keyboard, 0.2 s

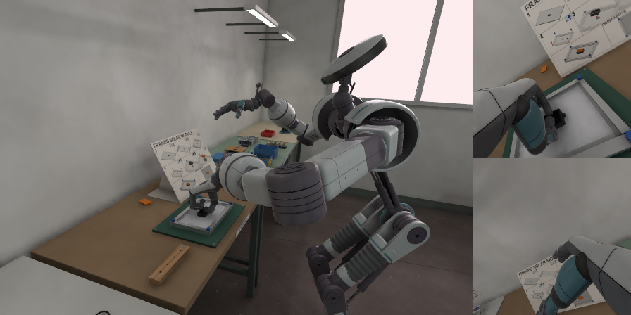R -42 219 1415, -50 43 -76, -81 9 58, 119, tips 21 -14 152, 30 130 154, 6 130 155. L -118 559 991, -1 100 1, 96 1 -28, 0, tips 24 -47 128, 28 -70 129, 9 -55 87. Camera 1385, 1 30 95, 100 -4 0

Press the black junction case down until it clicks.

L> a1 r8 s1 thumb 0 6 3 index -1 -6 2 middle 0 0 1
